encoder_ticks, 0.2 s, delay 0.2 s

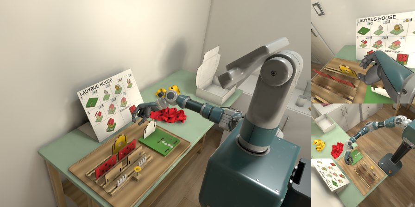R joints 37 49 -32 71 101 -50 1, 637 -254 154, -1 71 -70, 100 4 3, 21, tips 15 29 124, 23 64 125, 6 65 125, -10 41 66, -22 40 59. Torso joints 791. Base. Camera -3 489 903, 49 -68 -54, -78 -62 7
2469,2608,1681,2860,3192,1478,2064,21,15,29,124,23,64,125,6,65,125,-10,41,66,-22,40,59,791,0,0,2048

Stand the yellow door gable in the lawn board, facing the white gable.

2506,2548,1593,2888,3092,1546,2192,20,15,29,124,23,65,125,6,65,125,-10,41,66,-22,40,60,790,0,0,2048
